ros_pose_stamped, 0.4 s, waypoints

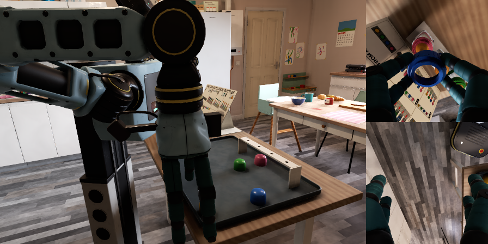R 291 -449 294, 0 0 -100, -34 94 0, 112, tips 19 -66 131, 19 66 131, -19 66 131, -19 -66 131. L 147 641 228, 1 -1 -100, -100 2 -1, 36, tips 19 26 130, 19 -26 131, -19 -27 131, -19 27 131. Base. Camera 348 -717 492, -19 94 -29, 98 18 -5
right_pose: {position: {x: 0.2909, y: -0.4488, z: 0.2936}, orientation: {x: -0.172, y: 0.985, z: -0.002, w: 0.001}}
right_gripper: {position: 0.1117}
right_thumb: {thumb_x: 0.0186, thumb_y: -0.0659, thumb_z: 0.1311}
right_index: {index_x: 0.0186, index_y: 0.0659, index_z: 0.1311}
right_middle: {middle_x: -0.0186, middle_y: 0.0658, middle_z: 0.1312}
right_ring: {ring_x: -0.0186, ring_y: -0.0658, ring_z: 0.1312}
left_pose: {position: {x: 0.1469, y: 0.6408, z: 0.2278}, orientation: {x: 0.701, y: -0.713, z: 0.006, w: 0.000}}
left_gripper: {position: 0.0361}
left_thumb: {thumb_x: 0.0189, thumb_y: 0.0259, thumb_z: 0.1301}
left_index: {index_x: 0.0186, index_y: -0.0264, index_z: 0.1307}
left_middle: {middle_x: -0.0186, middle_y: -0.0271, middle_z: 0.1309}
left_ring: {ring_x: -0.0186, ring_y: 0.0270, ring_z: 0.1309}
base: {forward: 0.0000, left: 0.0000, turn_left: 0.000}

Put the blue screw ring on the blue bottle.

right_pose: {position: {x: 0.2908, y: -0.4481, z: 0.2938}, orientation: {x: -0.172, y: 0.985, z: -0.002, w: 0.001}}
right_thumb: {thumb_x: 0.0186, thumb_y: -0.0658, thumb_z: 0.1312}
right_index: {index_x: 0.0186, index_y: 0.0657, index_z: 0.1312}
right_middle: {middle_x: -0.0186, middle_y: 0.0657, middle_z: 0.1312}
right_ring: {ring_x: -0.0186, ring_y: -0.0657, ring_z: 0.1312}
left_pose: {position: {x: 0.1035, y: 0.7132, z: 0.1770}, orientation: {x: 0.816, y: -0.577, z: -0.002, w: -0.005}}
left_gripper: {position: 0.0216}
left_thumb: {thumb_x: 0.0181, thumb_y: 0.0171, thumb_z: 0.1276}
left_index: {index_x: 0.0186, index_y: -0.0117, index_z: 0.1260}
left_middle: {middle_x: -0.0186, middle_y: -0.0114, middle_z: 0.1259}
left_ring: {ring_x: -0.0186, ring_y: 0.0114, ring_z: 0.1259}
base: {forward: -0.0003, left: 0.0001, turn_left: 0.000}
